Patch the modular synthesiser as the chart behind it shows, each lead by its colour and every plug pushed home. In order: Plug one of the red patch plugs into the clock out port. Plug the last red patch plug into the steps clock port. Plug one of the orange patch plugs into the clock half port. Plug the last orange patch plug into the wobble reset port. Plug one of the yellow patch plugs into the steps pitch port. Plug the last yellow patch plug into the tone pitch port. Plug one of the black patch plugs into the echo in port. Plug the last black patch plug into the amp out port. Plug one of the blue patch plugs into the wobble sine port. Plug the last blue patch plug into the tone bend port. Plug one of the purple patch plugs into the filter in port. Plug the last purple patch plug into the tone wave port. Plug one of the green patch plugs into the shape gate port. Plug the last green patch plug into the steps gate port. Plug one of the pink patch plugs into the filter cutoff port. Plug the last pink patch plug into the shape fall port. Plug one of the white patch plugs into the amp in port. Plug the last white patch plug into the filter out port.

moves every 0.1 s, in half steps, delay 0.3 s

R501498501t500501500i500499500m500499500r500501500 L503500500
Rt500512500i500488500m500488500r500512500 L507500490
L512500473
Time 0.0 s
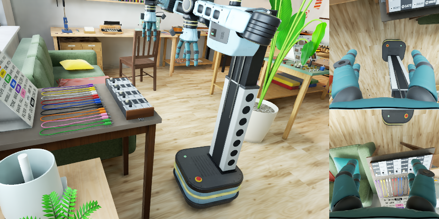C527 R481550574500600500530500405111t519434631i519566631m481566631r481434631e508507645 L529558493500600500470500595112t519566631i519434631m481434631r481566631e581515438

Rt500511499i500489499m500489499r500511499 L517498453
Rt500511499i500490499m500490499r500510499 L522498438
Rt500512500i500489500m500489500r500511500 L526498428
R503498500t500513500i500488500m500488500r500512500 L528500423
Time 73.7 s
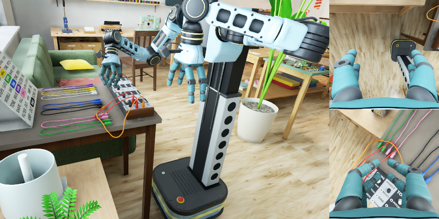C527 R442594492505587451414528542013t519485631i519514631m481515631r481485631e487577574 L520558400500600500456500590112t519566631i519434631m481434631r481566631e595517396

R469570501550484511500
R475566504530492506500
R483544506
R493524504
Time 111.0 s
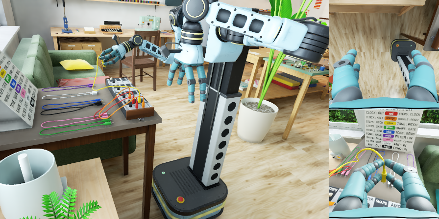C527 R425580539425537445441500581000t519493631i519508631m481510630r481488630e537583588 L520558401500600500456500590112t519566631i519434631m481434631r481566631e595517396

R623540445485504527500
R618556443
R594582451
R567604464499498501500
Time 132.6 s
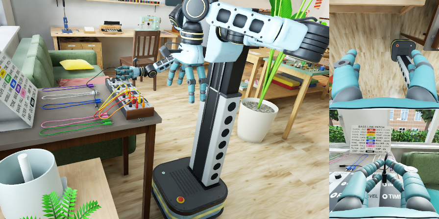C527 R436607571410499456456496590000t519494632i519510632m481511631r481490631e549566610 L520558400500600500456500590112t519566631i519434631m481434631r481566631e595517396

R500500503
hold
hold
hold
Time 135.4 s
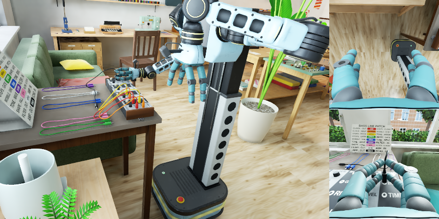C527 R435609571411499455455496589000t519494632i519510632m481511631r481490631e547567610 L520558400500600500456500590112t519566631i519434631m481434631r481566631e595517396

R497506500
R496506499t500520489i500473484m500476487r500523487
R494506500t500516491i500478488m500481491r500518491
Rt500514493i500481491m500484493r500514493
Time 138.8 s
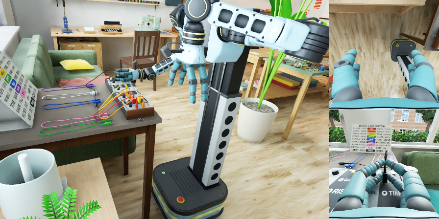C527 R435611571411498455455496589000t519495632i519510632m481512631r481491630e545569609 L521557400499600500456500590112t519566631i519434631m481434631r481566631e595517396

R506498503i500510501m500505500r500493501
R512476505t500497500i500505500m500502500r500497500
R519452509500496500500t500501500i500501500
R516420506500480500500i500499500
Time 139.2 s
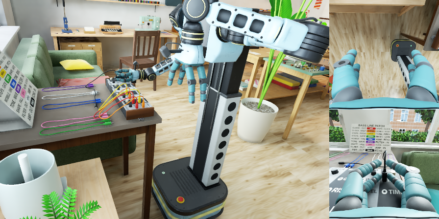C527 R435612572410498456456496590011t519485631i519513631m481515631r481486631e546569608 L520558400500600500456500590112t519566631i519434631m481434631r481566631e595517396

R507398493500462500500t500501500m500499500r500501500
R493402455501452496500
R483422416504452490500
R476448385509462476500
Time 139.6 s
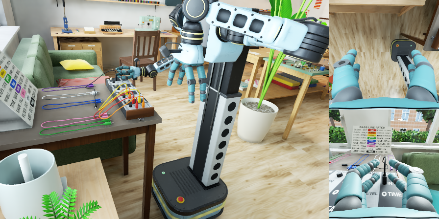C527 R438605573412499453453496588018t519483631i519517631m481517631r481483631e549564612 L520557400500600500456500590112t519566631i519434631m481434631r481566631e595517396

R474466372516476460500
R477480375519500450500
R482488387521524448500t500496500i500503500m500504500r500496500
R487492403521542451500e478596441
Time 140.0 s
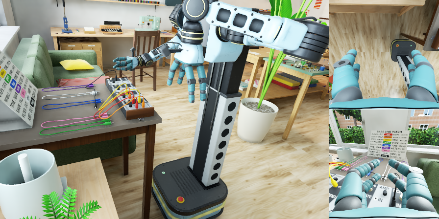C527 R436591561427504432432498573017t519483631i519517631m481516631r481484631e537551626 L520557401500600500456500590112t519566631i519434631m481434631r481566631e595517396

R488494413519550453500t500497500m500503500r500497500
R487494420517556456500
R486496424515558457500
R485500426514558456500
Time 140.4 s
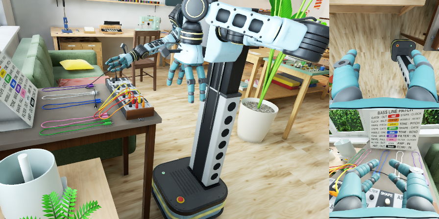C527 R432589541427532439439509578021t519481631i519519631m481519631r481481631e527556625 L520557401500600500456500590112t519566631i519434631m481434631r481566631e595517396

R486502427512558454500e411584319
R487506428511560453500e408556314
R488510431510560454500e413528315
R486516430507560454500e421504320
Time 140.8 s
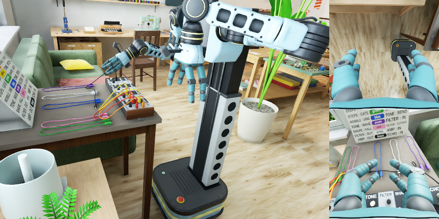C527 R429590529423556469470512595024t519480631i519520631m481520631r481480631e519578602 L520557400500600500456500590112t519566631i519434631m481434631r481566631e595517396

R486522430504560452500e429484330
R485532431500560450500e449468332
R485548434497560451500e463456343
R488570440493552452500
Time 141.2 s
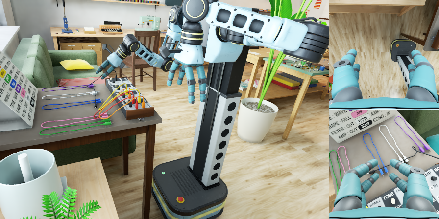C527 R426592518435576497508510599024t519480631i519520631m481520631r481480631e505585572 L520558400500600500456500590112t519566631i519434631m481434631r481566631e595517396

R491586448490544455500
R494586459490528469500
R498572470494514483500
R499548483
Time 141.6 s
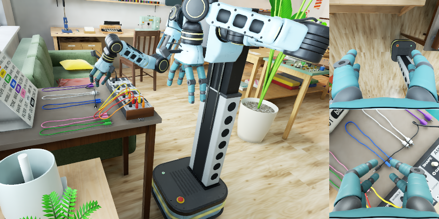C527 R424600506462591515543503590024t519480631i519520631m481520631r481480631e497579545 L520558400500600500456500590112t519566631i519434631m481434631r481566631e595517396

R500524494
R499508501497500500500
hold
hold
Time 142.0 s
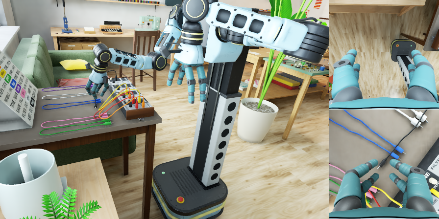C527 R423612499477596516554499584024t519480631i519520631m481520631r481480631e495575538 L520558400500600500456500590112t519566631i519434631m481434631r481566631e595517396

hold
hold
hold
hold
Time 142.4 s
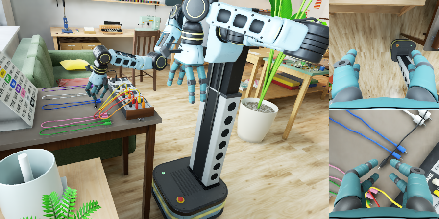C527 R423614499477596515554500584024t519480631i519520631m481520631r481480631e495575538 L520558400500600500456500590112t519566631i519434631m481434631r481566631e595517396

hold
R492512506t500499500i500501500m500501500r500499500
R483526509500500503500
R476538514
R475542515
R478542512
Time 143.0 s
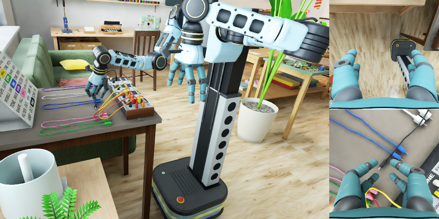C527 R422615500477596515554500584024t519479631i519520631m481520631r481480631e495575538 L520558400500600500456500590112t519566631i519434631m481434631r481566631e595517396

R483538512
R490530507
R497522506
R500512503
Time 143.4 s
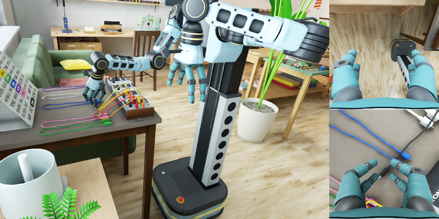C527 R418622501476596515554500584025t519479631i519521631m481521631r481479631e493574539 L520558400500600500456500590112t519566631i519434631m481434631r481566631e595517396

hold
hold
Rt500505500i500495500m500495500r500506500
hold
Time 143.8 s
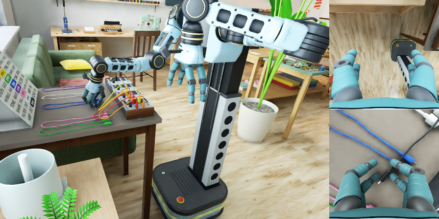C527 R417625502476596515554500584025t519479631i519521631m481521631r481479631e492574539 L520558400500600500456500590112t519566631i519434631m481434631r481566631e595517396

R500502503t500505500i500495500m500495500
Rt500505500i500495500m500495500r500506500
Rt500505500i500495500m500495500r500506500
Rt500505500i500495500m500494500r500506500
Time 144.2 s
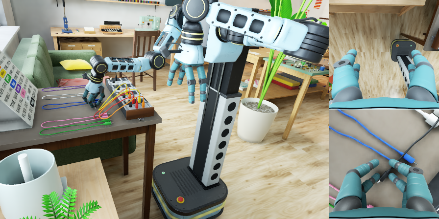C527 R417625502476596515554500584018t519483631i519517631m481517631r481483631e492574539 L520558400500600500456500590112t519566631i519434631m481434631r481566631e595517396

Rt500505500i500495500m500500499r500500499
Rt500505500i500495500m500501499
Rt500505500i500495500
Rt500505500i500495500m500501500
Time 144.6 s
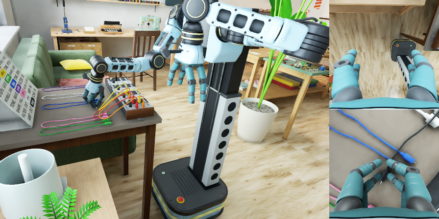C527 R417625502476596515554501584006t519489631i519512631m481514632r481486632e492574539 L520558400500600500456500590112t519566631i519434631m481434631r481566631e595517396

Rt500501499i500498499m500498499r500503499
Rt500503498i500494497m500493498r500508498
Rt500501499i500496498m500496499r500505499
Rt500502499i500496498m500495499r500505499
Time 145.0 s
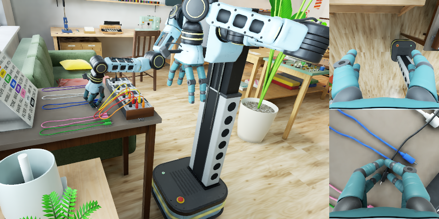C527 R417626502476596515554500584000t519494631i519507632m481515630r481486631e492574539 L520558400500600500456500590112t519566631i519434631m481434631r481566631e595517396

Rm500496499
hold
R503500503
R510498501500498500500
R518498498500496500500
R525498496
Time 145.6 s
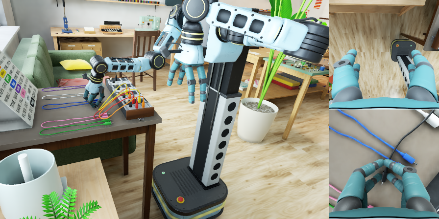C527 R417626502476596515554500584000t519493631i519506631m481513630r481488631e492574539 L520558400500600500456500590112t519566631i519434631m481434631r481566631e595517396

R530498495500496500500
R530498495500496500500
R527498495
R518500498t500499499i500500499m500498499r500502499
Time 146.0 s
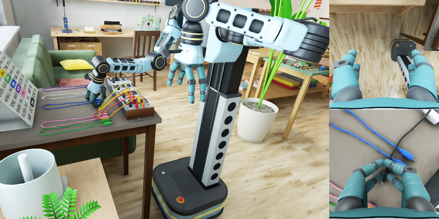C527 R420625501476596514553500585000t519493631i519506631m481513630r481488631e494575540 L520558400500600500456500590112t519566631i519434631m481434631r481566631e595517396

R510500498500498500500t500494500i500506500m500501500r500498500
R504500501t500491501i500509501m500503501r500496501
Rt500492501i500509501
Rr500497500
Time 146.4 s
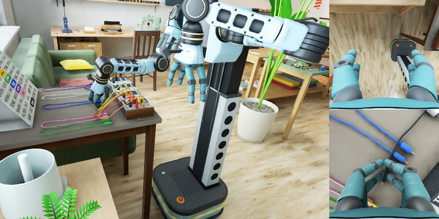C527 R424625500476596514551500586000t519493630i519507630m481514631r481488631e497577540 L520558400500600500456500590112t519566631i519434631m481434631r481566631e595517396

hold
Rm500501500r500498500
hold
Rm500502500
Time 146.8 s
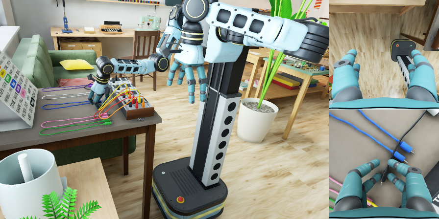C527 R424625500476596514551500586016t519484631i519516631m481516631r481484631e498577540 L520558400500600500456500590112t519566631i519434631m481434631r481566631e595517396

hold
hold
R500496503499500499500
R499492504494500489500
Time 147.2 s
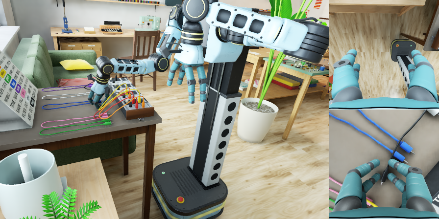C527 R424625500476596514551500586017t519484631i519517631m481516631r481483631e498577540 L520558400500600500456500590112t519566631i519434631m481434631r481566631e595517396

R496488504488500478500
R495486506482500470500m500499500
R495486506480500468500
R496488504485500478500
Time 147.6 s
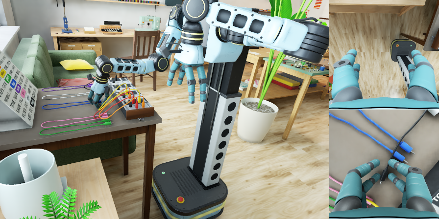C527 R424625500479597513551500586017t519484631i519517631m481517631r481483631e497577540 L520558400500600500456500590112t519566631i519434631m481434631r481566631e595517396

hold
R500496503
hold
hold
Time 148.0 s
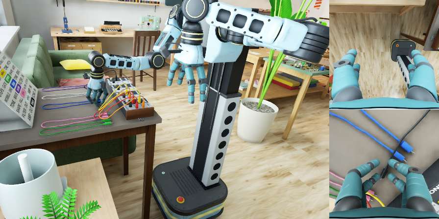C527 R423623500494600503551500586017t519484631i519517631m481516631r481483631e492574539 L520558400500600500456500590112t519566631i519434631m481434631r481566631e595517396

hold
R503498503501512501500
R506498503503524503500
R507498501504534504500e503498494
R506498503504536504500
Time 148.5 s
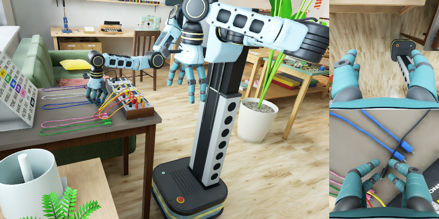C527 R423623500495600503551500586017t519484631i519517631m481516631r481483631e492573539 L520558400500600500456500590112t519566631i519434631m481434631r481566631e595517396

R506500503504536504500
R507500504504534504500
R504508504503524503500
R502518504
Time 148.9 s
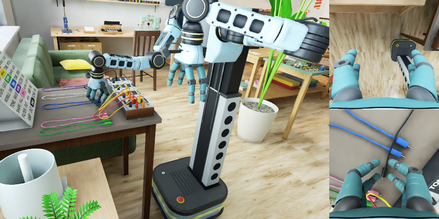C527 R424622500494600506566500575017t519484631i519517631m481516631r481483631e493573538 L520558400500600500456500590112t519566631i519434631m481434631r481566631e595517396

R500530506
R499534504t500505500i500495500m500495500r500505500
R502528504
Rt500505500i500495500m500495500
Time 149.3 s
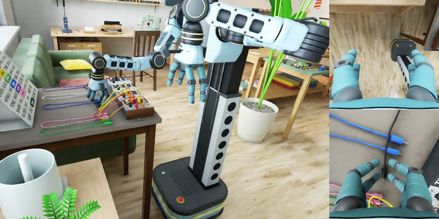C527 R425624501493599509575499566017t519484631i519517631m481516631r481483631e494573537 L520558400500600500456500590112t519566631i519434631m481434631r481566631e595517396

R502520504t500505500i500494500m500495500r500505500
R500520503503500500500t500505500i500495500m500495500
Rt500505500i500494500m500495500
Rt500506500i500494500r500501500
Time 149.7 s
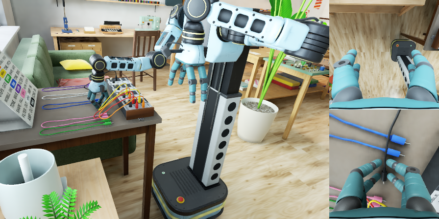C527 R425626501493599508575500566007t519489631i519512631m481514631r481484631e493573537 L521557401499600500456500590112t519566631i519434631m481434631r481566631e595517396

Rt500506499i500493499
Rt500506499i500497499m500499500
Rt500511494i500484492m500487495r500514495
R500518503t500519489i500473484m500476488r500525488
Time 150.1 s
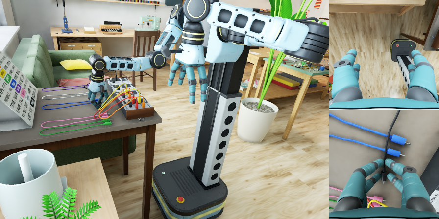C527 R425626501493599508575500566001t519492633i519509633m481515631r481485631e493573537 L521558400500600500456500590112t519566631i519434631m481434631r481566631e595517396

R502508504t500524485i500465476m500468482r500532482
R503492506i500465477m500471484
R503472506r500529484
R503454503
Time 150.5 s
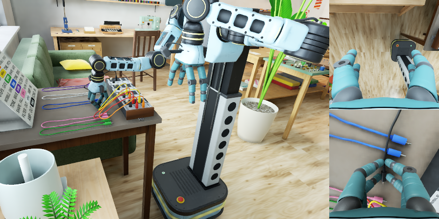C527 R424627501493599508575500566000t519493632i519509632m481511629r481488629e493573537 L520558400500600500456500590112t519566631i519434631m481434631r481566631e595517396

R503456503
Rm500472483r500529483
hold
hold
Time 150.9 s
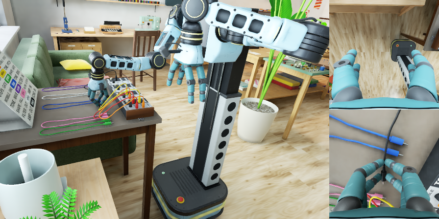C527 R424622501493599509575500566000t519493632i519509632m481510630r481488630e494573536 L520558400500600500456500590112t519566631i519434631m481434631r481566631e595517396

hold
R500474503
R501446501501498501500
R503412503510482512500
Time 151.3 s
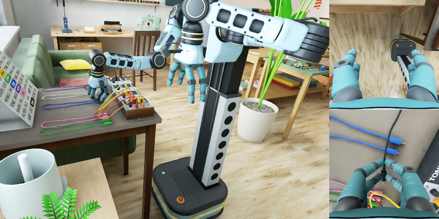C527 R425620501493599509575499566000t519493632i519509632m481510630r481488630e494573536 L520558400500600500456500590112t519566631i519434631m481434631r481566631e595517396

R506394505522462526500e505510513
R513394515528446540500e517526535
R521404528527440547500e528540556
R527420539523438549500e550548563
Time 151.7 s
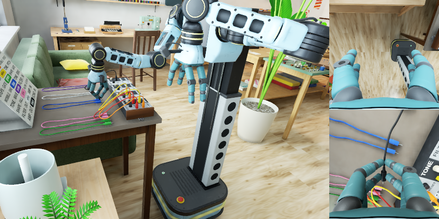C527 R424611501489599511572500570000t519493632i519509632m481510630r481488630e494573535 L520558400500600500456500590112t519566631i519434631m481434631r481566631e595517396

R530434544517436549500e560552580
R530448550512436552500e563550605
R532458554506438552500e563544632
R533468558500438550500e565532656
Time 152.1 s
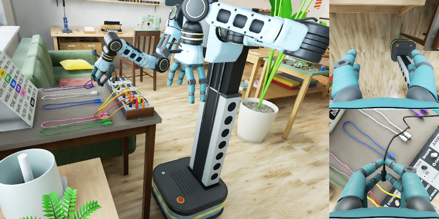C527 R427595505458589516544504590000t519493632i519509632m481510630r481488630e498578543 L520558400500600500456500590112t519566631i519434631m481434631r481566631e595517396

R535476560496438548500e570514674
R535482560493438548500e574490691
R533486561489438547500
R532488563488438546500
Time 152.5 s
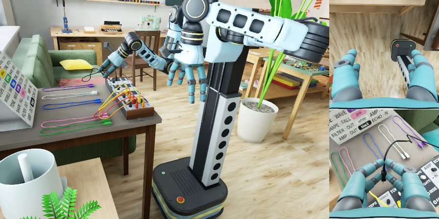C527 R431588514431572499507509599000t519493632i519509632m481510630r481488630e509586563 L520558400500600500456500590112t519566631i519434631m481434631r481566631e595517396

R533490564483438544500
R535494565483438544500
R537496569480440545500
R538500576479444546500
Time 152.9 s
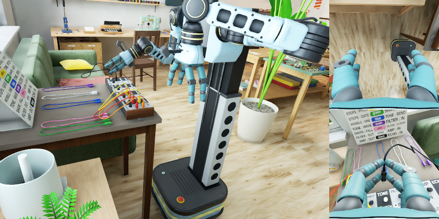C527 R436585523420551468470511595000t519493632i519509632m481510630r481488630e522582595 L520558400500600500456500590112t519566631i519434631m481434631r481566631e595517396

R543502589478452550500
R551508607479476552500e623452491
R560514624482500549500e652486439
R566526629488528533500
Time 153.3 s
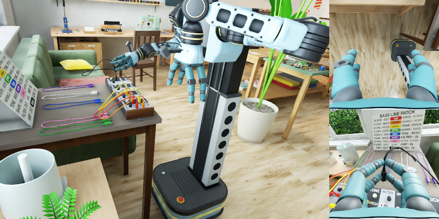C527 R441584534426526438438509578000t519493632i519509632m481510630r481488630e533560621 L520558401500600500456500590112t519566631i519434631m481434631r481566631e595517396

R564540625495544517500
R552568603499548507500
R535592577500544503500
R520598543499528501500
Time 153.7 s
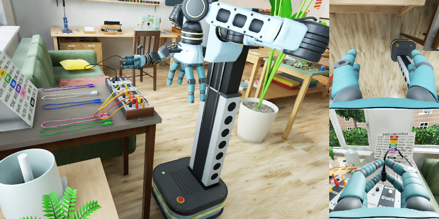C527 R451586554423502437437501578000t519493632i519509632m481510630r481488630e555554616 L520557401500600500456500590112t519566631i519434631m481434631r481566631e595517396

R509586522499516499500
R503556508
hold
hold
